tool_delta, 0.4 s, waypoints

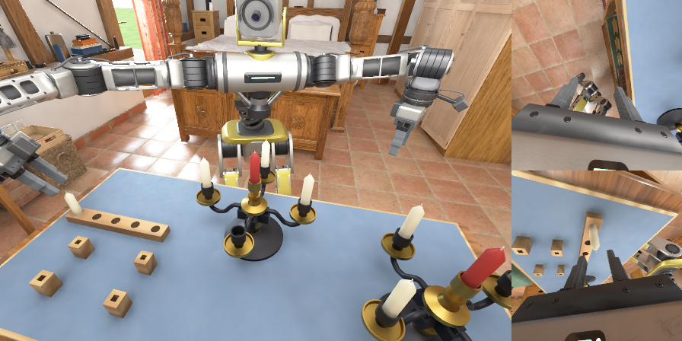R -460 358 431, 49 86 12, -24 -1 97, 38. L 395 323 569, 0 100 0, -67 0 -74, 67. Base. Camera 488, 1 59 81, 100 -1 0

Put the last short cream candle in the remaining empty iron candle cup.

R522499567501501501500 L500500500 B500500500
